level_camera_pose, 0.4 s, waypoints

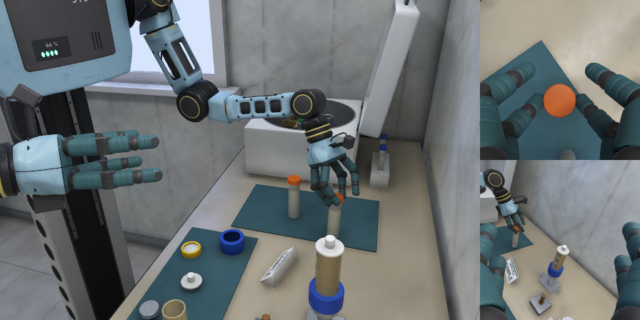R -137 202 427, 91 10 41, 42 -29 -86, 112, tips 19 -66 131, 19 66 131, -19 66 131, -19 -66 131. L 205 474 734, 29 86 -41, -82 0 -57, 45, tips 19 31 131, 19 -31 132, -19 -23 134, -19 23 134. Base. Camera 602, -2 45 89, 100 5 0
R466550357591510541542471414112t500500500i500500500m500500500r500500500 L551619434529586459418500443045t500500500i500500500m500500500r500500500 B500500500

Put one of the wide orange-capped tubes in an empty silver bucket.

L552607439532586460422500437045m500511497r500489497
